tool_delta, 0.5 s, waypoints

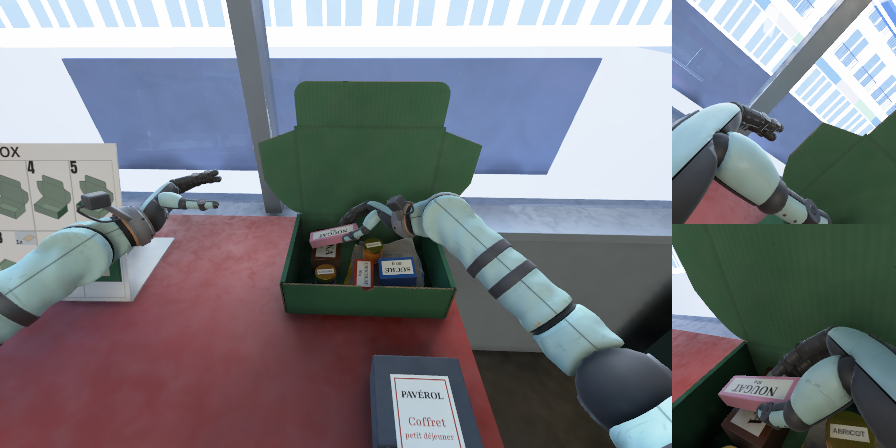R 16 382 468, -82 56 -8, -9 2 100, 26, tips 12 17 104, 18 56 105, 3 56 105. L -214 269 444, 96 -1 29, 29 0 -96, 81, tips 13 10 103, 17 -90 104, 3 -90 105. Base. Head 2 24. Camera 1281, 0 62 79, 100 1 0

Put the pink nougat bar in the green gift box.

R476503519500500500485t500507499i500497499m500496500 L500500500t500500500i500501500m500500499 B500500500 E501500
